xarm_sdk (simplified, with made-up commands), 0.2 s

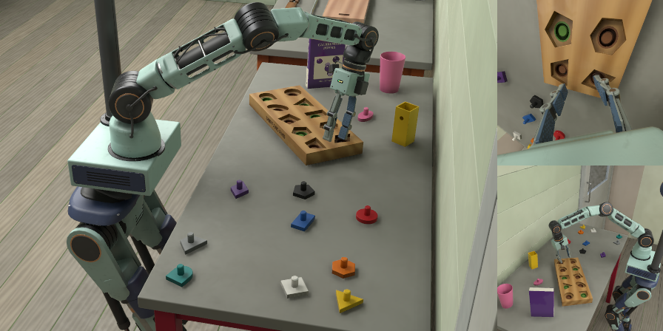R 530 261 976, -16 -25 -96, 50 81 -29, 62. Base. Camera 677 -1547 1949, -19 84 -52, 98 22 1
arm.set_servo_cartesian([530.3, 260.8, 976.0, -162.9, -0.1, 148.2])
arm.set_gripper_position(384)
base.move(0.0, 0.0, 0.0)

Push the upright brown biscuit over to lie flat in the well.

arm.set_servo_cartesian([530.1, 257.8, 969.0, -163.1, 0.4, 148.2])
base.move(-0.1, 0.0, 0.0)
